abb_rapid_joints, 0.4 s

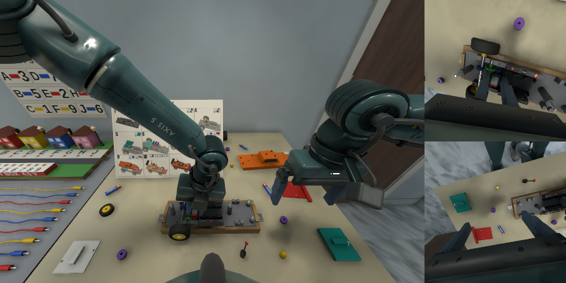R joints 105 59 -83 135 -71 98 -102, 301 -198 162, 1 0 -100, 0 100 0, 110. L joints 134 -2 -133 115 -53 53 83, 334 48 55, 0 21 -98, 2 -98 -21, 24. Torso joints 277. Base. Head 0 35. Camera 117 0 442, 82 0 -57, 0 -100 0
T_ROB_R: MoveAbsJ [105.3,58.9,-83.1,135.2,-70.5,98.1,-101.7], vmax, fine, tool0;
T_ROB_R: g_MoveTo 110.0;
T_ROB_L: MoveAbsJ [134.0,-1.8,-133.5,114.7,-53.0,53.0,82.7], vmax, fine, tool0;
T_ROB_L: g_MoveTo 24.4;
Set_torso [276.7];
Set_base [0.0,0.0,0.0];
Set_head [0.1,34.9];

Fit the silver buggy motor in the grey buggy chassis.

T_ROB_L: MoveAbsJ [134.9,-1.3,-132.4,114.4,-51.9,54.4,82.1], vmax, fine, tool0;
Set_base [-0.2,-0.1,0.0];
Set_head [0.2,35.0];
